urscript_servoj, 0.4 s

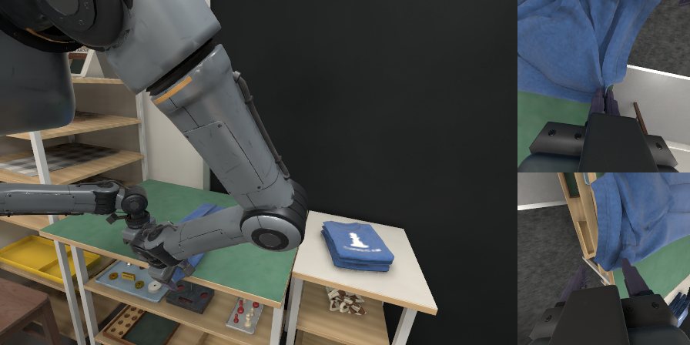R joints 28 30 -96 93 11 -63 -4, 357 -79 19, 50 0 -87, 87 0 50, 64. L joints 4 6 -31 80 -17 -75 -42, 398 76 16, 9 0 -100, -100 1 -9, 7. Torso joints 591. Base. Camera -174 -457 571, 91 26 -33, 30 -95 7
servoj([0.4885, 0.5156, -1.6724, 1.6181, 0.1874, -1.0986, -0.0752]) # right
rq_move(82) # right
servoj([0.0633, 0.1062, -0.5467, 1.4012, -0.3032, -1.3089, -0.7342]) # left
rq_move(237) # left
set_torso([0.591])
set_base([0.000, 0.000, 0.0000])

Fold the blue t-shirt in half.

servoj([0.4822, 0.5006, -1.6603, 1.5750, 0.1745, -1.0712, -0.0713]) # right
servoj([0.0643, 0.1051, -0.5483, 1.3946, -0.3017, -1.3043, -0.7339]) # left
rq_move(238) # left
set_base([0.000, 0.000, 0.0001])
